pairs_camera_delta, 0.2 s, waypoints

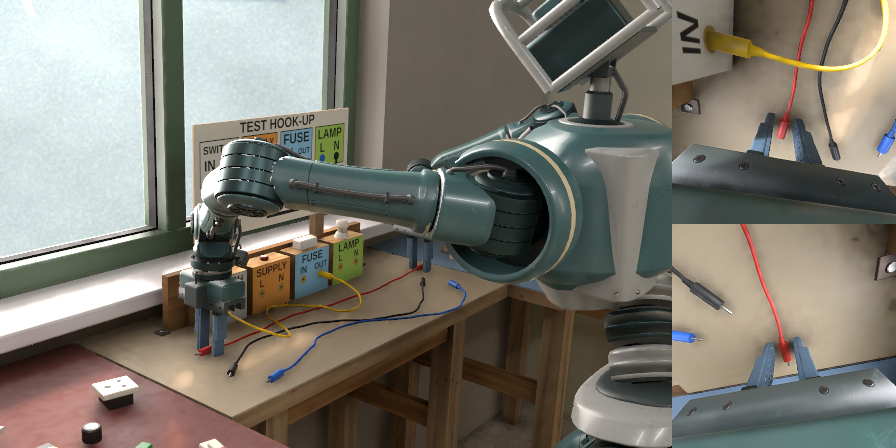R 187 91 1811, 3 94 33, -77 -19 61, 26. L -208 201 1344, -6 97 22, 77 19 -61, 26. Base. Camera 554, 3 -97 -25

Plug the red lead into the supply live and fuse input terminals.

R: position x=+0 y=+2 z=+1 rotation rx=-0.1 ry=+0.0 rz=+0.0 grip=-26 | L: position x=+0 y=+1 z=+0 rotation rx=+0.0 ry=+0.0 rz=-0.1 grip=-26 | base forward=+0 left=+0 turn_left=+0.0
